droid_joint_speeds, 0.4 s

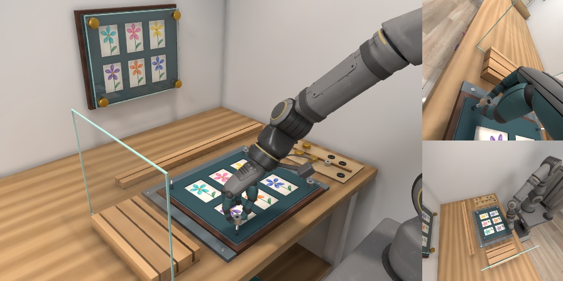R joints 17 3 29 135 58 34 -103, 362 162 66, 0 -1 -100, 37 93 -1, 5, tips 13 28 104, 13 52 105, 6 38 53. Torso joints 531. Base. Camera 7 580 511, 64 -62 -45, -68 -73 2

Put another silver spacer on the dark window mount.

[0.00, 0.00, 0.00, -0.01, -0.03, 0.01, 0.01, 1.00, 0.000, 0.000, 0.000, 0.000, 0.000, 0.000, 0.000, 0.000, 0.000, 0.000, 0.000, 0.000, 0.000]
